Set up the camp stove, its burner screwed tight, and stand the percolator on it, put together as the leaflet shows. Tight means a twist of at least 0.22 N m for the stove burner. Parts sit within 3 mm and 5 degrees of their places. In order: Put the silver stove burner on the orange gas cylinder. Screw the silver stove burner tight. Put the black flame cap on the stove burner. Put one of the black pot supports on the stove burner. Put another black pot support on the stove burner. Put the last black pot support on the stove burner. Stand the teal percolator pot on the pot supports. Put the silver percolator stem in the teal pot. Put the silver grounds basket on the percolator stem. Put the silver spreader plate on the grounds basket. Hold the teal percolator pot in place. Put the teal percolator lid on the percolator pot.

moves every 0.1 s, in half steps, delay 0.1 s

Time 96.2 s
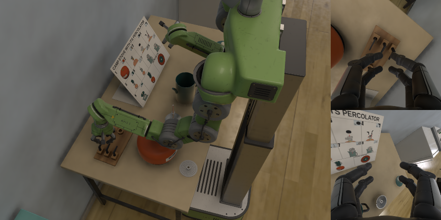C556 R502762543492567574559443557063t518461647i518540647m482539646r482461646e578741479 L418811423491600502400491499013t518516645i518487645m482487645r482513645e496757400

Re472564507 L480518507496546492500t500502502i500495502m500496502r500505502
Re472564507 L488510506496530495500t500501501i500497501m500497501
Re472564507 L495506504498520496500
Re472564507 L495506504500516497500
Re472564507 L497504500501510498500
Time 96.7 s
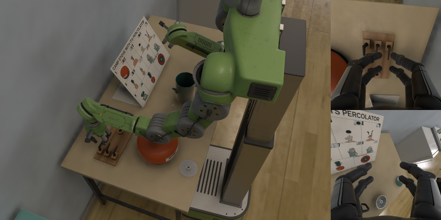C556 R502762543493567574559443557063t518461647i518540647m482539646r482461646e579741479 L414815425500600500406500533018t518517647i518483646m482483647r482517647e488754402

Re472564507
Re472564507
Re472564507
Re472564507
Re472564507
Re472564507
Re472564507 L500498497
Re472564507
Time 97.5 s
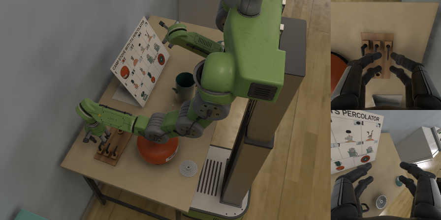C556 R502762543493567574559443557063t518461647i518540647m482539646r482461646e578741479 L414815425500600500407500536018t518517647i518483647m482483647r482517647e488753402

Re472564507
Re472564507
Re472564507
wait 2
L497518500499502502500
L492536501t500499500i500501500m500501500r500499500
L493544500500502500500
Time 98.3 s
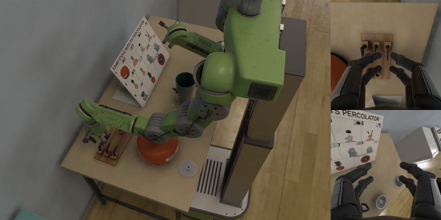C556 R502762543493567574559443557063t518461647i518540647m482539646r482461646e579741479 L413818424500600500407500537018t518517647i518483647m482483647r482517647e487753403

L494540501
L500536500
L503530500
L501516498
L501504498
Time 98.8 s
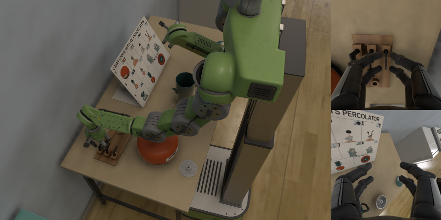C556 R502762543493567574559443557063t518461647i518540647m482539646r482461646e579741479 L412828425500600500407500537016t518516647i518484646m482484647r482516647e485753403

hold
Lt500497500i500502500m500503500r500497500
Lt500495500i500505500m500505500r500495500
Lt500495500m500505500r500495500
Lt500495500i500505500m500505500r500494500
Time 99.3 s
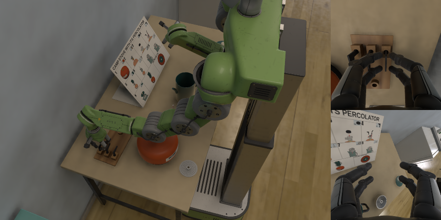C556 R502762543493567574559443557063t518461647i518540647m482539646r482461646e579741479 L412828425500600500407500537010t518513647i518487647m482487647r482513647e485753403

Lt500495500i500505500m500505500r500494500
Lt500495500i500505500m500505500r500494500
Lt500495500i500505500m500506500r500495500
Lt500494497i500508496m500509496r500491496
Lt500484491i500524487m500524486r500476486
